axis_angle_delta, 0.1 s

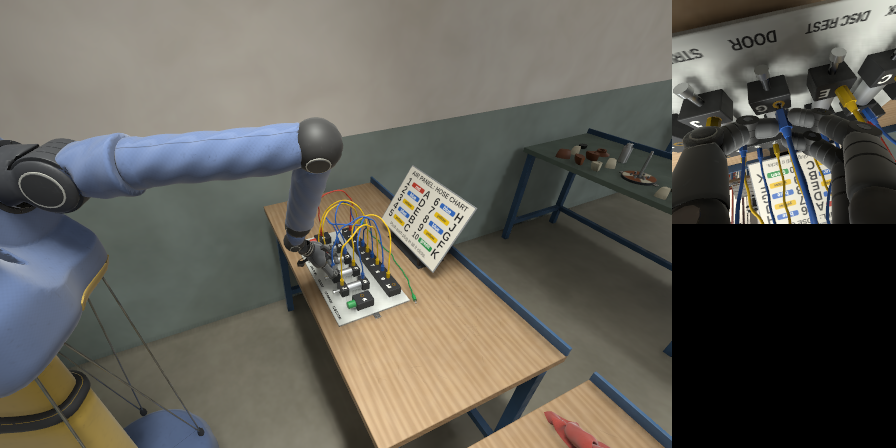R 417 -846 921, 32 -56 -77, 95 20 25, 4, tips 0 -16 159, 15 13 161, -15 8 158. Base. Camera -621 -824 1847, 82 -2 -57, -4 -100 -2

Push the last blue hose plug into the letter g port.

position: 0.0 -0.2 -0.1; gripper: 0.0; thumb: 0.0 0.9 -0.4; index: 0.0 -1.3 -0.7; middle: 0.0 -0.4 -0.2
base: 0.0 0.0 0.0
